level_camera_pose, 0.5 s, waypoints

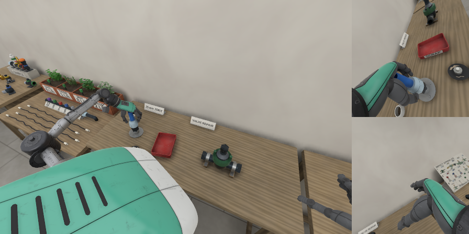R 367 433 175, -19 37 91, 91 -28 31, 96, tips 15 -12 123, 21 106 124, 4 106 125, -13 107 122, -28 104 102. L -277 640 670, -1 100 1, -98 -1 -18, 51, tips 15 -14 124, 23 -80 125, 6 -80 125, -10 -40 65, -22 -39 59. Base. Camera 748, -2 68 73, 100 4 0
R592608294481537591591472531096t500500500i500500500m500500500r500500500l500500500 L431660417499600501402499482051t500500500i500500500m500500500r500500500l500500500 B500500500

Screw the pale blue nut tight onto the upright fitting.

L431660417500600500465500406051l500500501
